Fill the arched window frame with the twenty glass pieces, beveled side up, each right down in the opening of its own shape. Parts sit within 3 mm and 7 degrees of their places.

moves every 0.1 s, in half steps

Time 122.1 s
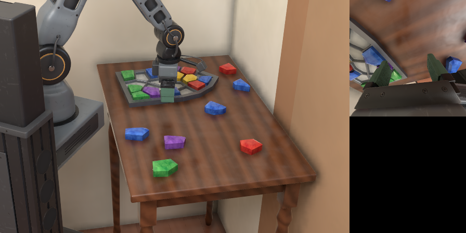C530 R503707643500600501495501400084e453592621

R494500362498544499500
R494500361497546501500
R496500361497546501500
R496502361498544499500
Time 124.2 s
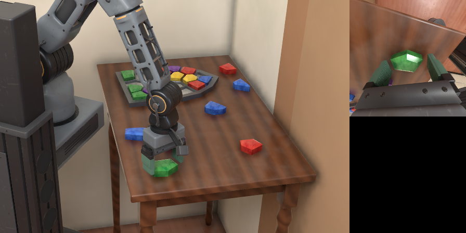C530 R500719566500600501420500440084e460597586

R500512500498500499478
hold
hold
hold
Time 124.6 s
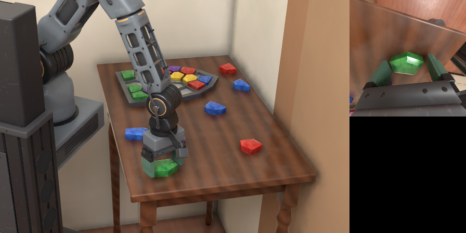C530 R500721566500600500420500440084e461598586

hold
hold
hold
hold
R500500500500500500492
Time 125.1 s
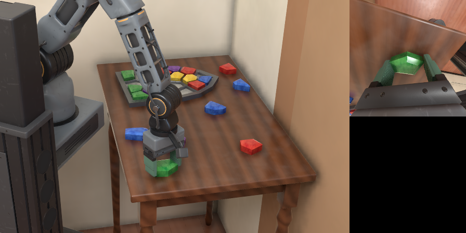C530 R500721566500600500420500440069e461598586

R500494500
R500484500
R500466500
R499450502
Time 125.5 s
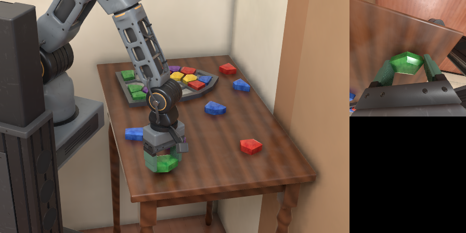C530 R500716566500600500420500440069e458596587

R497442512500494500500
R495446526500484500500
R490462554500464500500
R484482582499444502500
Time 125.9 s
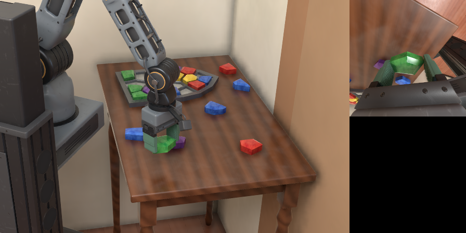C530 R498706574501600499433500426069e449590594

R480494609499428502500
R477498625502418501500
R478500632502414501500
R481500631502412501500
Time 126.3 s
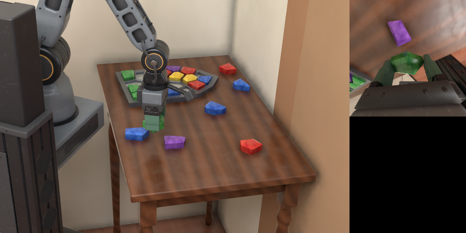C530 R493706601500600499489499401069e444587604

R483500632502412501500
R484500634502412501500
R483500636502412501500
R481500636502412501500
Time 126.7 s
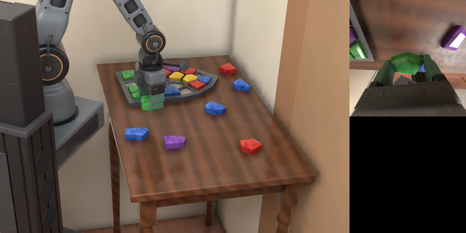C530 R489705630500600499552499415069e442586613

R473500634502412501500
R466500631502412501500
R464500630502412501500
R467500629502412501500
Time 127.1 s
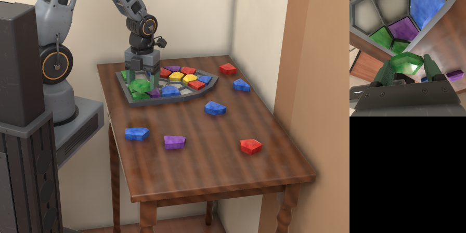C530 R482706658501600499594499465069e442588623

R471506629502414501500
R476514622502420501500
R482524599502436501500
R486530572502454501500
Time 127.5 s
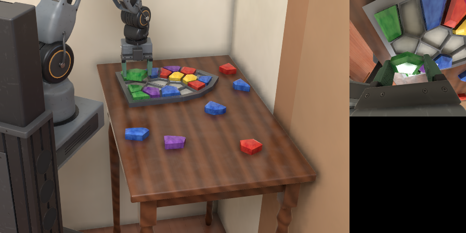C530 R477710681500600500598500518069e444593636

R493524541502472501500
R498514519500488500500
hold
hold
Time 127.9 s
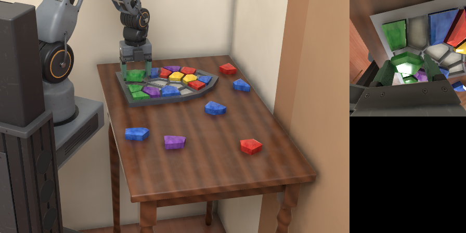C530 R476712685500600500596500527069e445596641

hold
R502500501
R502504501
R503508499
R503508499
